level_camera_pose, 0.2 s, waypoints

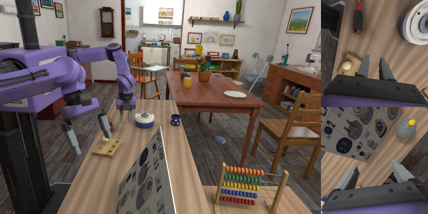R -186 326 516, 31 94 -16, -65 9 -76, 94. L -159 453 933, -4 100 6, 97 3 24, 29. Base. Camera 1328, 2 37 93, 100 -5 0
R454582379531594484435509424094 L460613483496600506597503524029 B500500500

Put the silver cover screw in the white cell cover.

L452615470497600504599502510029
